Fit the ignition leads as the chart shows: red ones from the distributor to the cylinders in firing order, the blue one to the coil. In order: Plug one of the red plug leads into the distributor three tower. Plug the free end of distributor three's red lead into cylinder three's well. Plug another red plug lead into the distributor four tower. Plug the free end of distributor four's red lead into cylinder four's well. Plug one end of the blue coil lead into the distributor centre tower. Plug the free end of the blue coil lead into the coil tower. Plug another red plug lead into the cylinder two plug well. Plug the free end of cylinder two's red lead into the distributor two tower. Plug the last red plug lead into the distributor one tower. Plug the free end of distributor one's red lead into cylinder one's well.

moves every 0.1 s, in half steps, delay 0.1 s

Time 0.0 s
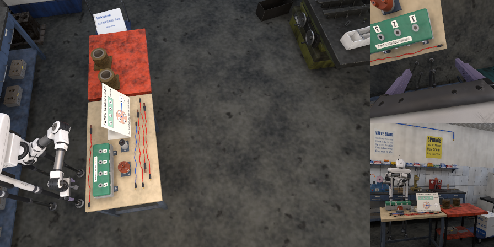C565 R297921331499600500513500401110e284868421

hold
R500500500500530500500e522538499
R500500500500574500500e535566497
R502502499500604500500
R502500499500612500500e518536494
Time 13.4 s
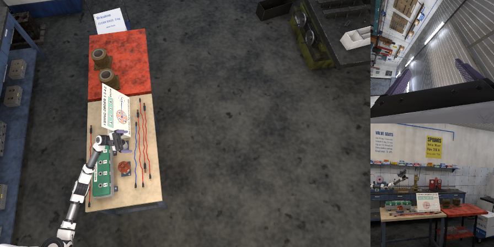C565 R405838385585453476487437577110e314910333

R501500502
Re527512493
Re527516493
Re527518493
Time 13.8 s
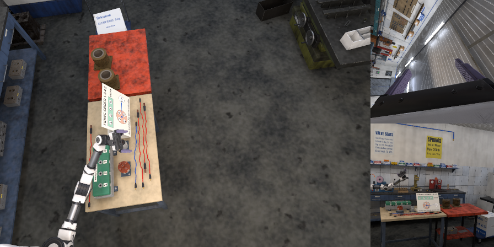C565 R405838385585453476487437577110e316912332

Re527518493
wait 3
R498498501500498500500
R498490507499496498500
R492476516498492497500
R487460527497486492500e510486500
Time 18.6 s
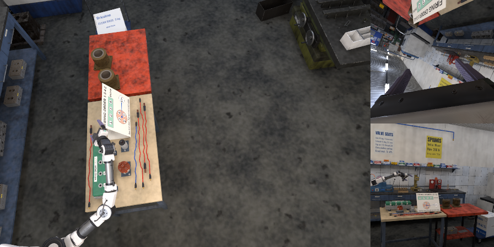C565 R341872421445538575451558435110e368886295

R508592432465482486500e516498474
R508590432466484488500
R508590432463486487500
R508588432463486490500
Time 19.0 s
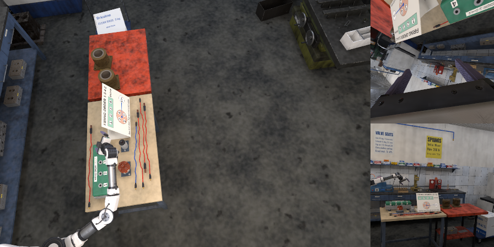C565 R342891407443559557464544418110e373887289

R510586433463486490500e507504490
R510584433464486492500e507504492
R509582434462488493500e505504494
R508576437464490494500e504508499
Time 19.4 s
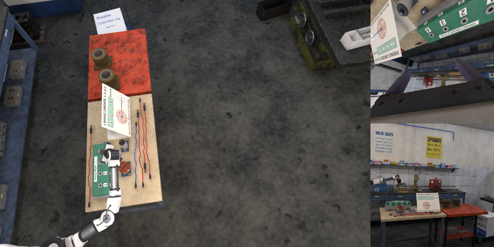C565 R344909393443575533475522406110e375888286

R506568444468490496500e503510500
R507552458474492499500
R504536472482496499500
R502518486
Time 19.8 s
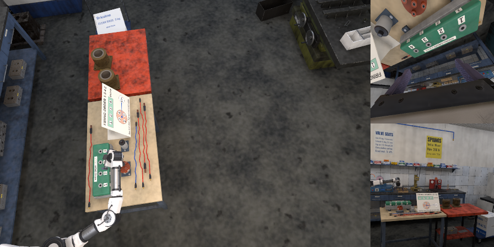C565 R346922382443581513481502402110e376890285

R501506494
hold
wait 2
B500499500
B500498500
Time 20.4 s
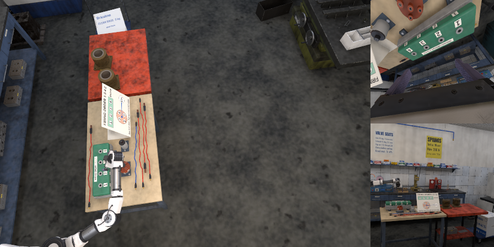C565 R346924381444582511481500402110e376891285

B501497500
B501495500
B501494500
B501493500
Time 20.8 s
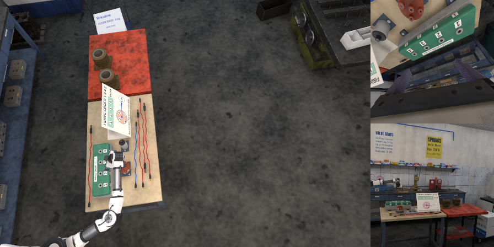C565 R347923381444582511481500402110e377891285

B502491500
B502490500
B503489499
B503487499
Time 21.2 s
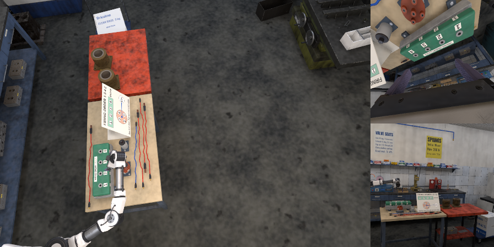C565 R351923381444582511481500402110e381891285

B503486500
B503485500
B503483499
B504482499
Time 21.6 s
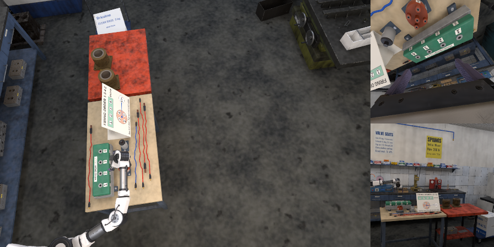C565 R357923381444582511481500402110e387891285

B504481500
R500500500 B504480500
B504478499
B505477499
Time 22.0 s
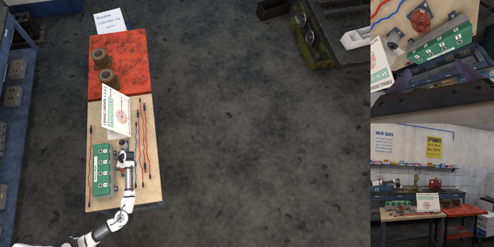C565 R366924381444582511480500402110e395891285

B505476499
B506475500
B506473500
B506472499
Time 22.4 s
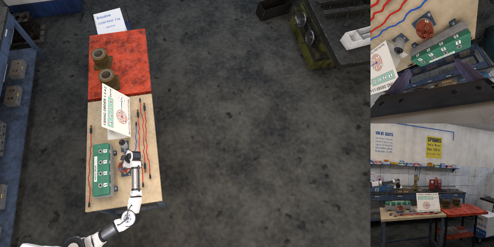C565 R376923381444582512480500402110e406891285

B505471499
B506470499
B506469499
B507468499
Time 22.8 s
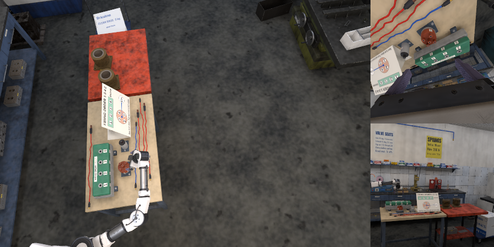C565 R389923381444582512480500402110e419891285

B507467499
B507466499
B507466499
B508465499
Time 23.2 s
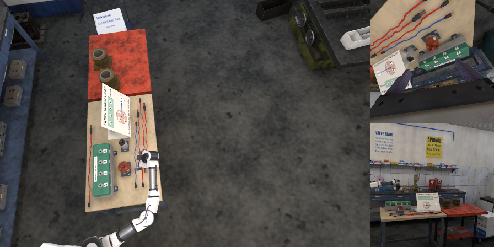C565 R404923381444582512480500402110e433891284

B508463499
B508462499
B508461499
B508461499
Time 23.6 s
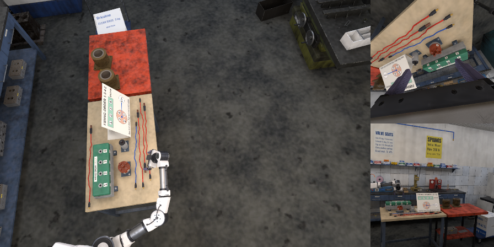C565 R421923381444582512479500402110e449891284

B508460499
B508459499
B509458499
B509458499
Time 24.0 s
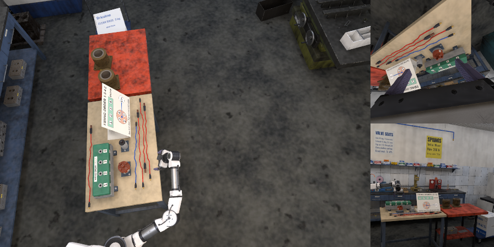C565 R438923380444582512479500402110e467891284

B509457499
B509457499
B509456499
B509455499
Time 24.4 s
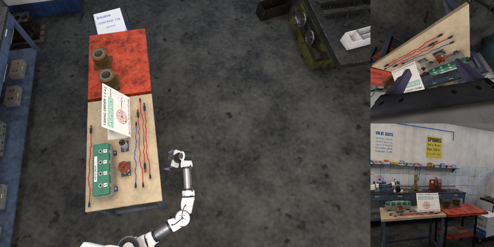C565 R457923380444582512479500402110e486891284

B509454499
B510454499
B510454498
B510454498
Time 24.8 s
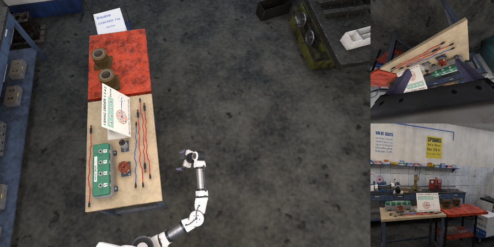C565 R478923379444582512479500402110e506891283

B510453499
B510453499
B510452499
B510452499
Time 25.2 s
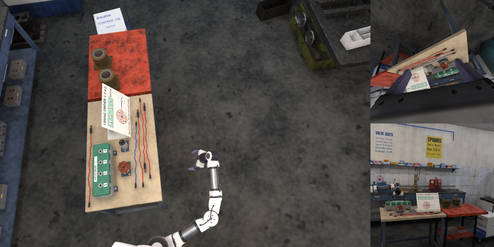C565 R499923379444582513478500402110e526891282

B510452499
B510452498
B510451498
B510451499
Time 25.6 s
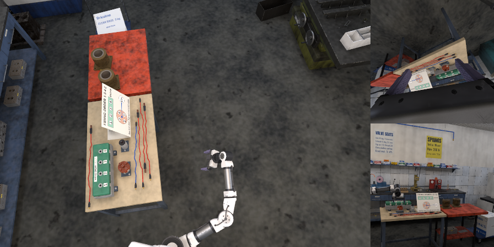C565 R521923379444582513478500403110e548891282

B510451499
B510452499
B510452499
B510451499
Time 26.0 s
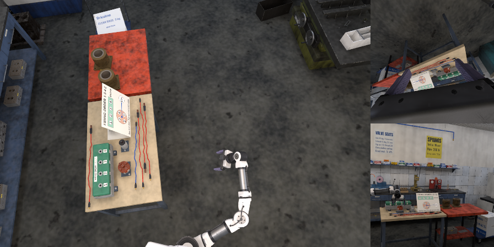C565 R542923378444582513477500403110e569891281

B510451498
B510452498
B510452499
B510452499
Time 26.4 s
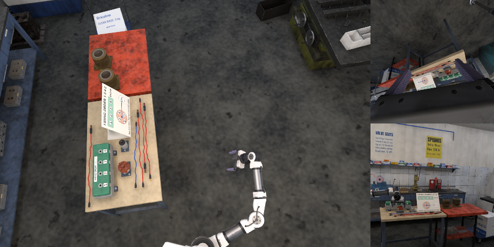C565 R565923377444582513477500403110e591891280

B510452499
B510452499
B510453499
B509453499
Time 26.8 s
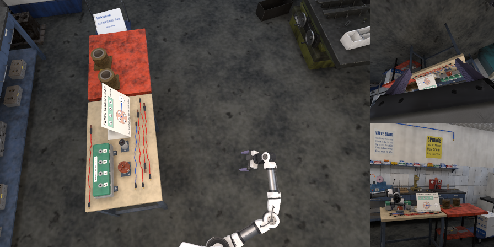C565 R586923376444582514477500403110e612891279

B509454498
B510454498
B510454499
B509455499
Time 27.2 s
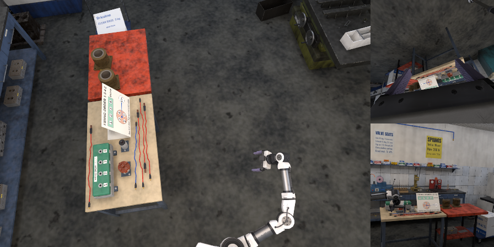C565 R607923375444582514476500403110e632891278

B509456499
B509456499
B509456499
B509457499
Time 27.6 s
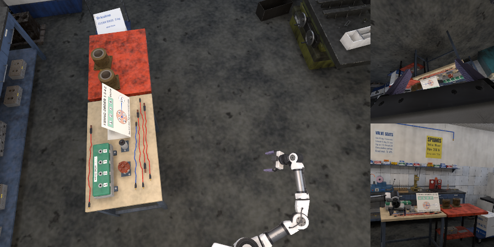C565 R626923374444582514476500403110e652891277

B509458499
B509459499
B508459499
B508460499
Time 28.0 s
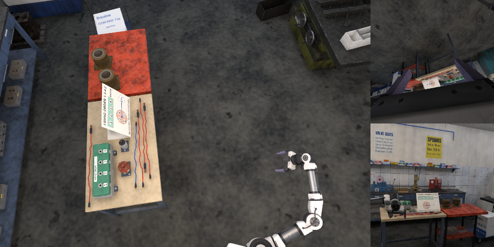C565 R645923373444582514476500403110e670891276

B508461499
B508462499
B508463499
B508463499
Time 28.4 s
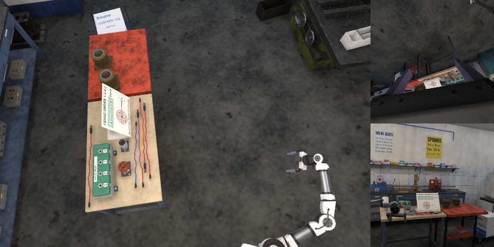C565 R663923372444582514475500403110e688891275

B507464499
B507465499
B507467499
B507468499
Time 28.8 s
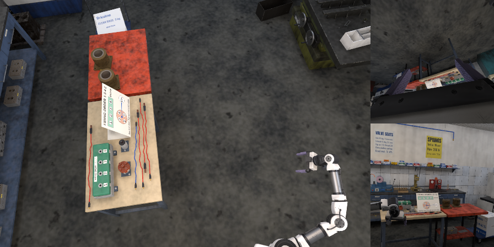C565 R679923371444582514475500403110e704891274

B506469499
B506469499
B506470499
B506471499
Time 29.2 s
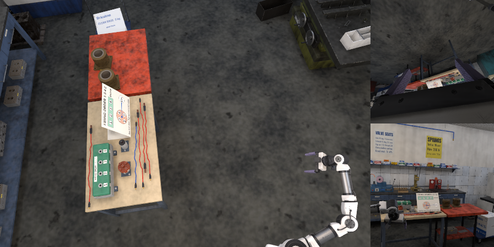C565 R693923371444582515475500403110e717891273

B506473499
B506474500
B505475500
B505476499
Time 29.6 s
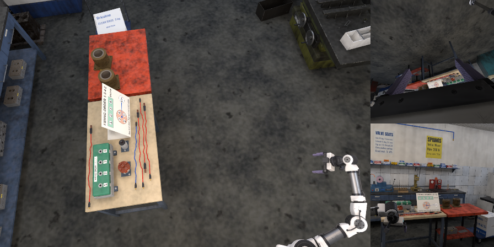C565 R706923370444582515475500403110e730891272

B505478499
B504479499
B504480500
B504481500
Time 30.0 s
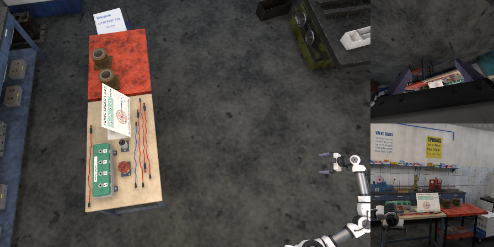C565 R716923369445582515474500403110e740891272

B504483500
B503484499
B503485499
B503486499
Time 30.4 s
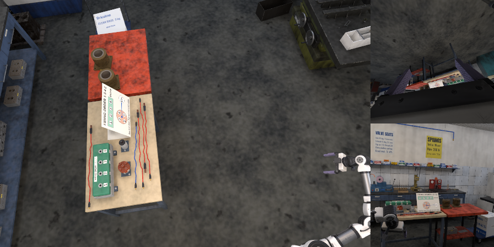C565 R724923369445582515474500403110e747891271

B503488500
B502489500
B502490500
B502492500
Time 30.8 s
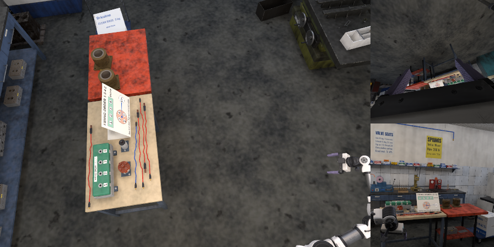C565 R730924369445582515474500403110e753891271

B501493500
B501495500
B501496500
B501497500
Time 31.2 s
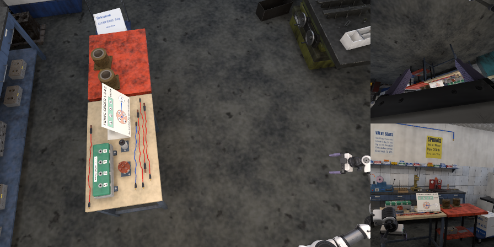C565 R733923368445582515474500403110e756891271

hold
B501500501
B504500503
B508499507
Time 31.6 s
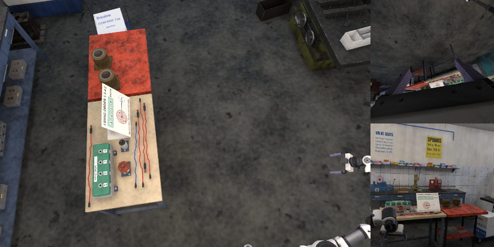C565 R733923368445582515474500403110e757891271

B513499512
B517499516
B521498519
B525498523
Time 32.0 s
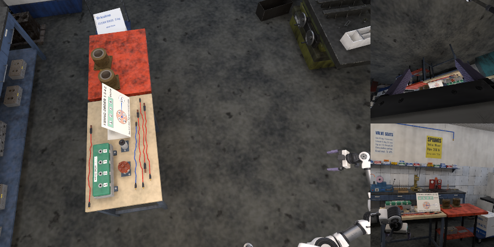C565 R729923375444582513477500403110e755891278

B529498527
B533498531
B537498534
B541498537
